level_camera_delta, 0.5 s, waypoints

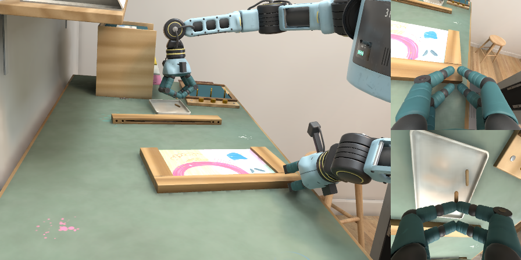R -17 358 1378, 16 98 -12, 87 -8 49, 0, tips 19 -6 109, 19 7 110, -19 6 108, -19 -6 109. L 261 367 874, -14 54 83, 95 -18 27, 4, tips 19 10 131, 19 -10 131, -19 -10 131, -19 10 131. Base. Camera 396, 3 31 95, 99 -10 0

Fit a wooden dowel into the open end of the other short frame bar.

R573487416495381508500t500509493i500486488m500488490r500512490 L500500500500500500499t500500499i500500500m500500501r500500501 B500500500
